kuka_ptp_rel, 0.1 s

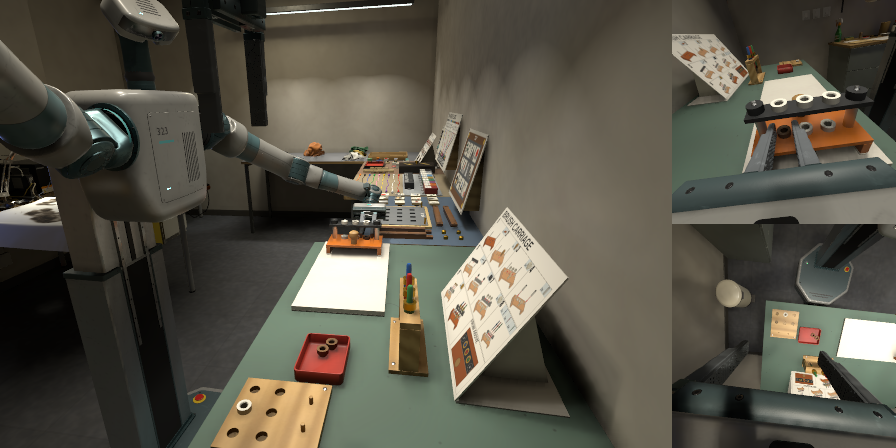R joints 135 58 -101 110 -58 108 -126, 463 -346 512, 0 0 -100, 0 100 0, 128. L joints 34 58 -42 50 137 -96 67, 531 470 71, 3 -93 -36, -100 -4 0, 29. Torso joints 761. Base. Camera 698 -831 528, -20 93 -30, 98 20 -3

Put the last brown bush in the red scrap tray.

L: PTP_REL {A1 0.00, A2 0.01, A3 0.02, A4 0.11, A5 -0.01, A6 0.07, A7 0.09}
